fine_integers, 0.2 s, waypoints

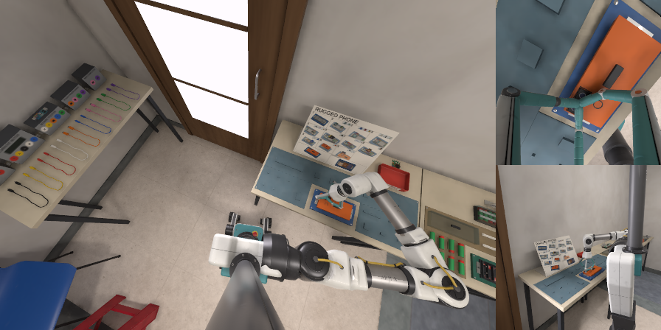R 344 -394 11, 0 0 -100, -96 27 0, 0, tips 0 -3 164, 6 4 165, -6 4 165. Base. Camera 117 1 949, 36 6 -93, 15 -99 0
34432,-39393,1094,-19022,24956,-26,0,0,-331,16449,574,379,16517,-551,411,16540,0,0,0

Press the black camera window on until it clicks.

34254,-39402,-499,-19068,24978,27,40,0,408,16299,-336,-246,16183,342,-221,16201,-15,56,2
